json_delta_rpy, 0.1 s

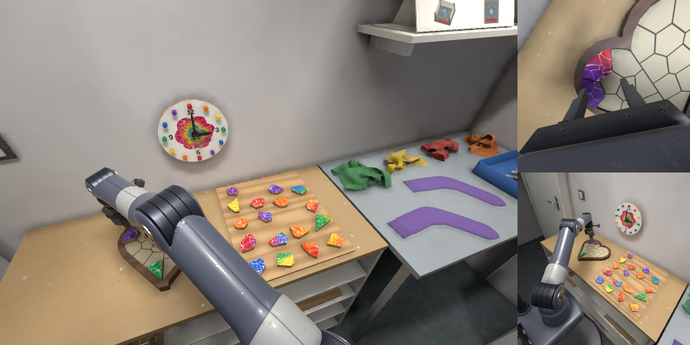R 637 347 67, 12 -7 -99, -46 -89 1, 61. Base. Camera 23 126 709, 73 -26 -63, -34 -94 0

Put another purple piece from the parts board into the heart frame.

{"arm": {"position": {"x": 2.6, "y": -25.9, "z": 0.1}, "rotation": {"roll": 0.4, "pitch": 0.6, "yaw": -4.8}, "grip": 0.58}}
